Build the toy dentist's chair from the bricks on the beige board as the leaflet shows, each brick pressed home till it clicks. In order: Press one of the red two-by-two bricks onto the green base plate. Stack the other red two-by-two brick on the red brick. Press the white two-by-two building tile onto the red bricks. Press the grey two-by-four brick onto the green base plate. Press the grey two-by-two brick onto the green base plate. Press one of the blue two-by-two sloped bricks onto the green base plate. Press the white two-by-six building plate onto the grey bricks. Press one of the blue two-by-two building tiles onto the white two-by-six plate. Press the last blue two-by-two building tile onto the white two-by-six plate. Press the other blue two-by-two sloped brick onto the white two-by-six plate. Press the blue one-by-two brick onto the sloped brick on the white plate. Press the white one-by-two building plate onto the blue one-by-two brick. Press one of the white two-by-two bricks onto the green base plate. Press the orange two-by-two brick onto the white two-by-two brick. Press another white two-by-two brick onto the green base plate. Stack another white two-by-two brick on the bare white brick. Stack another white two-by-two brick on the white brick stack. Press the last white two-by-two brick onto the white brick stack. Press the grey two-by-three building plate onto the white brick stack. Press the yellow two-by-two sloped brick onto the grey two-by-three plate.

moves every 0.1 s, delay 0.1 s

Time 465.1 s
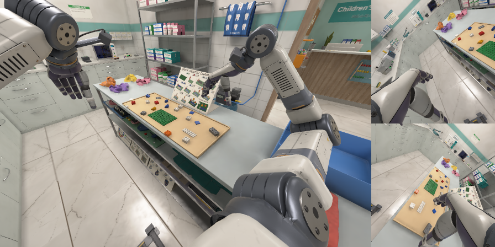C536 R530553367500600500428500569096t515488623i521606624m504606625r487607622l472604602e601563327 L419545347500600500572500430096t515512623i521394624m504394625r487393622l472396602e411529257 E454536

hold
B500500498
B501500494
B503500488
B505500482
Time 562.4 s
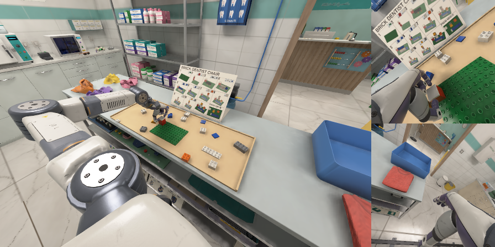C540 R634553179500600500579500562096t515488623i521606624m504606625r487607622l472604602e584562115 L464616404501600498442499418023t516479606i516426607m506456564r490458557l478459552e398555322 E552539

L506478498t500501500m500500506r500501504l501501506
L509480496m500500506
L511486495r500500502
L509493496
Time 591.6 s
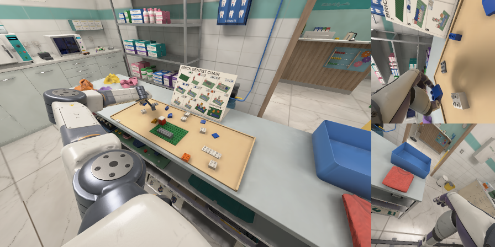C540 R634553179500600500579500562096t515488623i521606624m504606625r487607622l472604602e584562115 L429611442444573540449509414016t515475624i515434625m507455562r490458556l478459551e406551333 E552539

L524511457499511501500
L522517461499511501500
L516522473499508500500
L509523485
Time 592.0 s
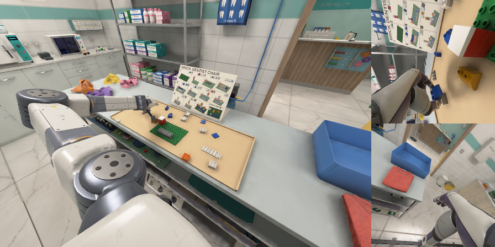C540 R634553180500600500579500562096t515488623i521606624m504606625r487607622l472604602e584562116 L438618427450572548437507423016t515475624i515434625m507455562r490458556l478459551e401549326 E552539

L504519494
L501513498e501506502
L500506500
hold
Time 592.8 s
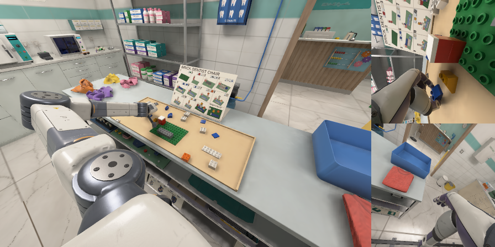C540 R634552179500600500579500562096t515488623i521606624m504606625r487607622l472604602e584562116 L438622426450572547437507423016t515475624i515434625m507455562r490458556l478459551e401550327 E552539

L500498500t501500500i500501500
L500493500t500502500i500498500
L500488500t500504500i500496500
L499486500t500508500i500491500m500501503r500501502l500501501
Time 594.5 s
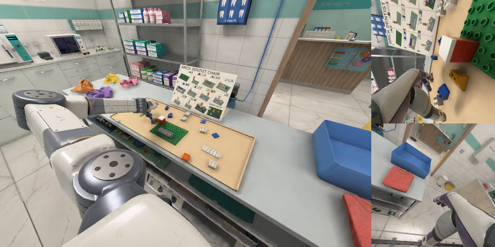C540 R634552179500600500579500562096t515488623i521606624m504606625r487607622l472604602e584562116 L438617426450572547437507423090t515509624i522398625m506410625r490460566l479461559e400549325 E552539

Lt500502500m500489500
hold
hold
hold
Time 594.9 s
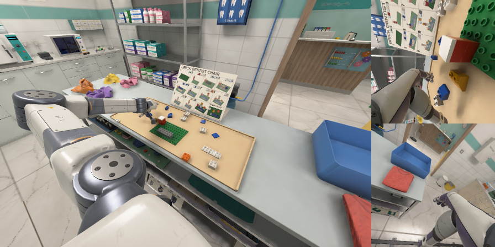C540 R634552179500600500579500562096t515488623i521606624m504606625r487607622l472604602e584562116 L438617426450572547437507423096t515512623i523396625m506394626r490460566l479461559e400549325 E552539

L499498500495499495500t500488502i500512501m500512500
L498495501490498490500
L497493502488498487500t500486501i500511500m500510500
L498492502488498486500t500490499i500509499m500511499
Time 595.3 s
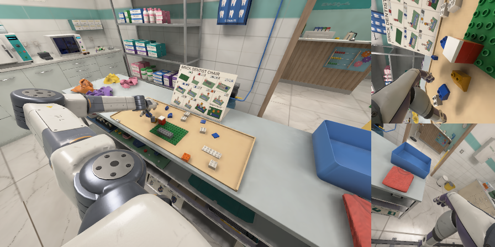C540 R634552179500600500579500562096t515488623i521606624m504606625r487607622l472604602e584562116 L438616426456580540439506421081t515501625i523407626m506404626r490460566l479461559e401546325 E552539

L498492502488498486500t500492499i500510499m500511499
L498492502488498486500t500490500i500511500m500512500e501498501
L498492502488498486500t500499500i500501500m500504500
L498492503488498486500t500493500i500502500m500502500r500500499l500500499
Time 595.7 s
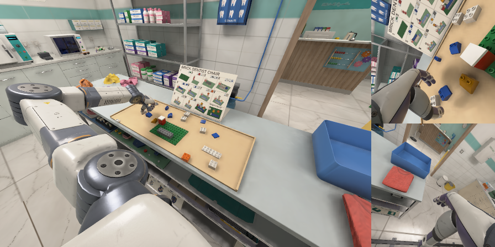C540 R634553179500600500579500562096t515488623i521606624m504606625r487607622l472604602e584562116 L438613426473594523442503418056t515489625i523419625m506418625r490460566l479461559e401545326 E552539

L498493503488498486500t500497500i500505500m500505500r499500500l501500500
L498493502488498485500t500496500i500505500m500505500r499500500
L498493502488498485500t500496500i500504500m500505500r500500501l500500501
L498493502489499486500t500492499i500503499m500503499r500500499l500500499
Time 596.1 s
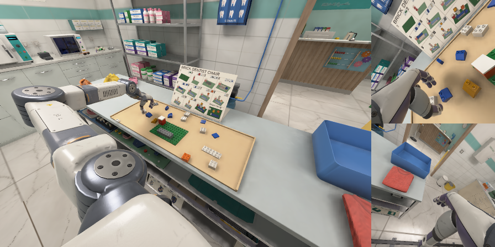C540 R634553179500600500579500562096t515488623i521606624m504606625r487607622l472604602e584562115 L438611426490599508444501417048t515486624i523423625m506422625r490460566l479461559e402548328 E552539

L499495502493499491500t500498500i500501500m500501500r501500500l500499500
L500496501t500495500i500503500m500503500r500500499l500500499
Lt500502500i500499500m500500501r500500501l500500501
Li500499500m500499500
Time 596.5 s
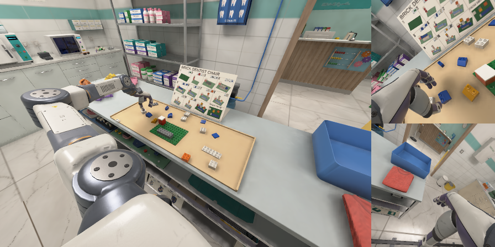C540 R634553179500600500579500562096t515488623i521606624m504606625r487607622l472604602e584562115 L438609427500600500445500416040t515480624i523426625m506425625r490460566l478461559e403550329 E552539

hold
hold
hold
L499513501500497500500
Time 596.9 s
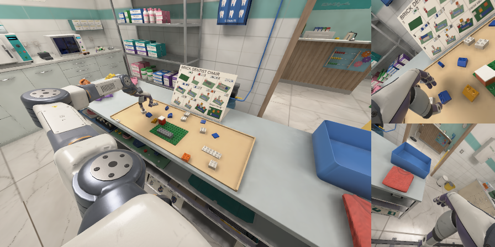C540 R634553179500600500579500562096t515488623i521606624m504606625r487607622l472604602e584562115 L438609427500600500446500416044t515483624i523424625m506424625r490460567l478461560e403550329 E552539

L498526502500493500500
L499531502
L499526501
L499518500500499500500
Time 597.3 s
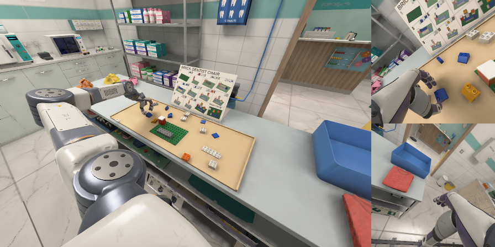C540 R634553179500600500579500562096t515488623i521606624m504606625r487607622l472604602e584562115 L437619427500600500451500413044t515483624i523424625m506424625r490460567l478461560e404550331 E552539

L499511499
hold
hold
hold
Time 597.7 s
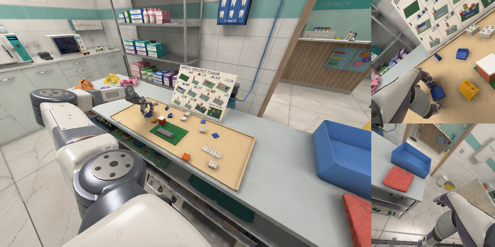C540 R634553179500600500579500562096t515488623i521606624m504606625r487607622l472604602e584562116 L437622427500600500452500413044t515483624i523424625m506424625r490460567l478461560e405551331 E552539

Lt500488500i500511500m500512500
hold
L500500500t500489500i500511500m500511500
Lt501495499i500502500m500501499r500500499l501500499
Lt502480494i499508497m500507496r500500497l501500497
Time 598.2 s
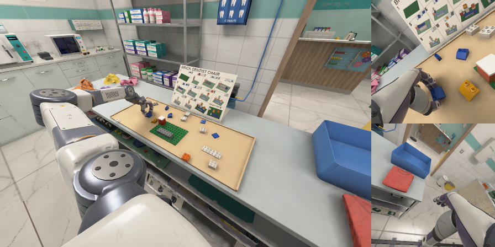C540 R634553179500600500579500562096t515488623i521606624m504606625r487607622l472604602e584562116 L437622427500600500452500413028t515476625i524433626m506433626r490460567l478461560e405551331 E552539

Lt504467487i498514495m499514493
L500497500t504466486i498517494m499516493r500500497l501500497
L500491500t504465485i497520493m499519492r500500497l501500497
L503480498r500500497
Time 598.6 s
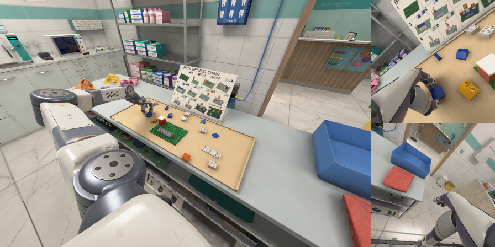C540 R634553179500600500579500562096t515488623i521606624m504606625r487607622l472604602e584562115 L437621427500600500451500413025t516473624i524432625m506432625r490460563l479461556e405550331 E552539

L507468493r500500497l500500498
L507469491r500500497l500500498
L504482494
L501495498t503466486m500518493r500499498l500499498
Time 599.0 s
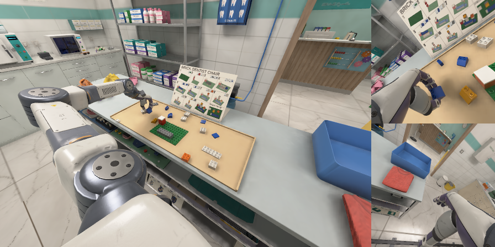C540 R634553180500600500579500562096t515488623i521606624m504606625r487607622l472604602e584562116 L439610425500600500452500413025t516473624i523432625m505433625r490461559l479461553e402548328 E552539

hold
hold
L508496491500501500500t502467486i499519494r500499499l500499499
L517491480500503500500
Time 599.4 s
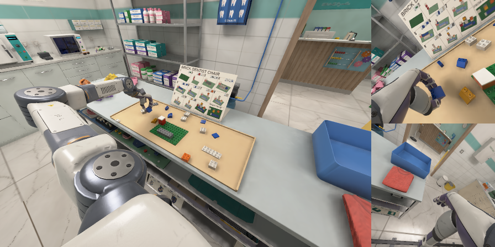C540 R634553179500600500579500562096t515488623i521606624m504606625r487607622l472604602e584562115 L440610424500600500451500413025t516473624i523432625m506433625r490459558l479460552e402547327 E552539

L526488469500503499500
L531489463500503499500t502468487i498518494m499517493r499499499l500499499e489491482
L534491459499503499500
L535493458499503499500t503469488i498517495r499499499
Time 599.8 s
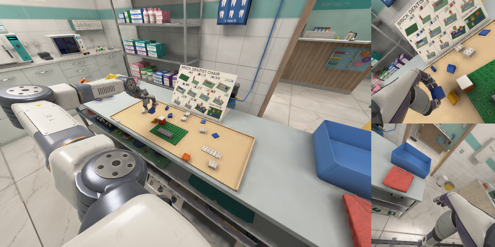C540 R634553180500600500579500562096t515488623i521606624m504606625r487607622l472604602e584562116 L450606412501600500448501415025t514473624i524433625m506432625r490458557l478458551e397543320 E552539

L535494458499503499500r500498499
L535495458m500516493
L535497458500503499500
L536500458499503499500e498496494
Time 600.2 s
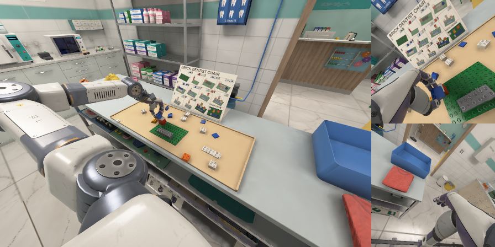C540 R634553179500600500579500562096t515488623i521606624m504606625r487607622l472604602e584562116 L466603393501600500445501417025t514473624i524433625m506432625r490457556l478458550e395538315 E552539

L536503458499503499500t503470489i497516495m499516494e499498497
L535508459499503500500e500500501
L532517462499503500500e502502506
L528525467499503499500e505505511
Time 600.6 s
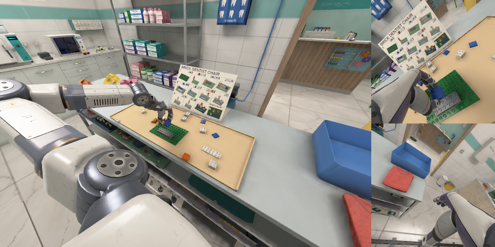C540 R634552179500600500579500562096t515488623i521606624m504606625r487607622l472604602e584562116 L479606377502600499441500419026t514473624i523433625m506433625r490457556l478458550e396538315 E552539

L518530479e504507511
L507528491
L501518498
hold
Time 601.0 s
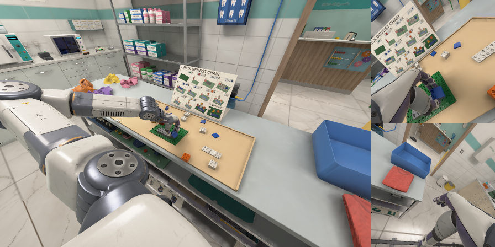C540 R634552179500600500579500562096t515488623i521606624m504606625r487607622l472604602e584562115 L484616371502600499440501420026t514473624i523433625m506433625r490457556l478458550e397540319 E552539

L500501500
hold
hold
L499505501501498501500
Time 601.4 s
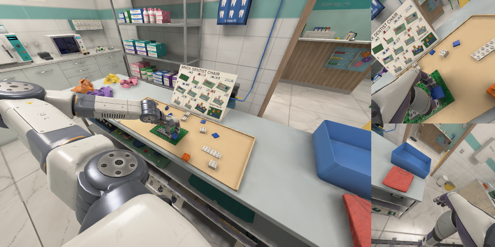C540 R634552179500600500579500562096t515488623i521606624m504606625r487607622l472604602e584562116 L484617371503600499440501420026t514473624i523433625m506433625r490457556l478458550e397541319 E552539

L499508501501495501500
L499508501501495500500
L498504500
L498502501500501500500
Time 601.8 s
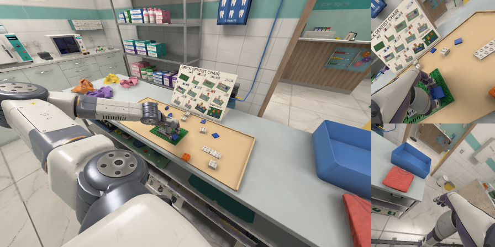C540 R634552179500600500579500562096t515488623i521606624m504606625r487607622l472604602e584562116 L484619372502600500444501417026t514473624i523433625m506433625r490457556l478458550e398542320 E552539

L498502502500503500500t504470488
L498502502500500500500
L499502502500496500500
L501501502500498501500t504468487i498518494m500516493
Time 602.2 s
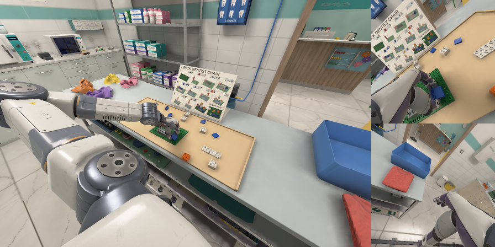C540 R634552180500600500579500562096t515488623i521606624m504606625r487607622l472604602e584562116 L483619372503600500444502417026t515473624i523433625m506433625r490457556l478458550e398542320 E552539

L501501501500502501500
L501501500
L501501499500500499500
L500501500
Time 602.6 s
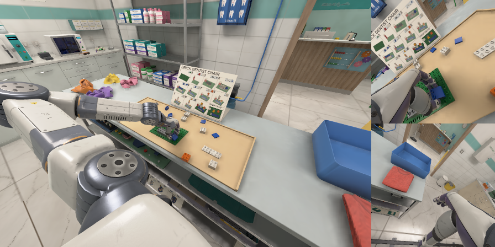C540 R634552179500600500579500562096t515488623i521606624m504606625r487607622l472604602e584562116 L484619372501600500443501418025t515473624i524433625m507433625r490457556l478458550e398541320 E552539

L500503500
L499508500
L499514499
L499514499t505466486
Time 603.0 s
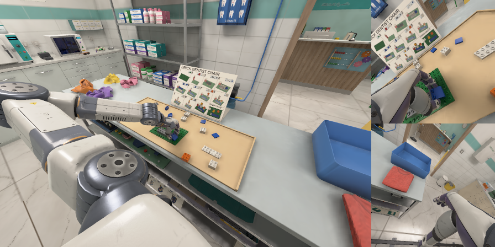C540 R634553180500600500579500562096t515488623i521606624m504606625r487607622l472604602e584562116 L484620372503600501444502417025t515473624i524433625m507433625r490457556l478458550e398542321 E552539

L499511499499500501500t504466486m499517493
L499511500t504465486m499518493
Li498519494
hold
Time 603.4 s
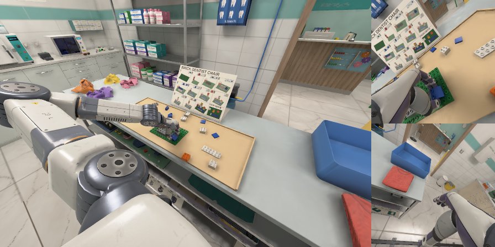C539 R634553180500600500579500562096t515488623i521606624m504606625r487607622l472604602e584562116 L484621373502600501444502417025t515473624i524433625m507433625r490457556l478458550e398542321 E552539

L499509500t502481495i499510498m499509497
L499505500t499500500i499500500m500501500
L499502500t500502500i499498500m500498500
L499501500t500504500i500496500m500496500
Lt500508500i500493500m500493500r500501502l500501501
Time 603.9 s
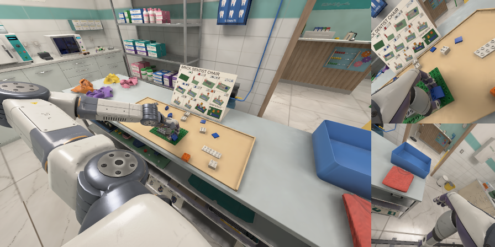C540 R634552179500600500579500562096t515488623i521606624m504606625r487607622l472604602e584562116 L483620372502600500444501417030t515475624i524430625m507430625r490457556l478458550e398541320 E552539

Lt500508500i500492500m500493500r500504504l501502505
L500498500t500507500i500493499m500497500r500501505l500501504
L500493500t500502501i500495500r500501503l501502504
L503486499t500499500i500501500r500499504l501501504
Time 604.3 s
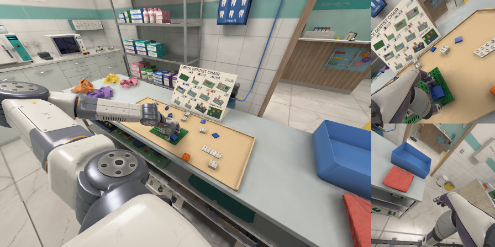C540 R634552179500600500579500562096t515488623i521606624m504606625r487607622l472604602e584562115 L483619372502600500444501417046t515484624i524422625m507424625r490459560l478460555e398541320 E552539

L508480496t500498500l501501504
L509481495i500503500r500499503
Lr500500502
Ll500500501
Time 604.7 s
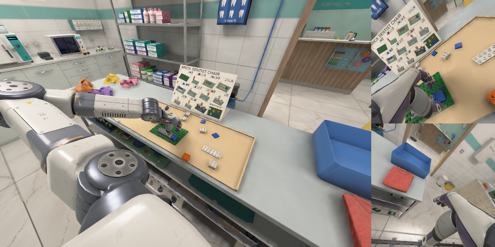C540 R634552180500600500579500562096t515488623i521606624m504606625r487607622l472604602e584562116 L486613370502600500444501417042t515482624i524424625m507424625r490458564l479461559e398540319 E552539

Lr500501501
L500500500r500501501
hold
Lt500503501i499496501m499505498
Lt500512502i497486502m498520487
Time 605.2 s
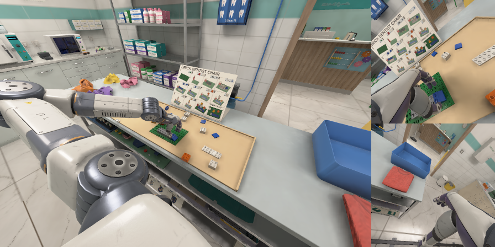C540 R634552179500600500579500562096t515488623i521606624m504606625r487607622l472604602e584562116 L486613370502600500444501417042t515482624i524424625m507425625r490460566l479461559e398540319 E552539

Lt500522501i495480501m499527471
Lt501525498i495476497m501524457
Lt501518497i495484496m501512469
Lm501503482
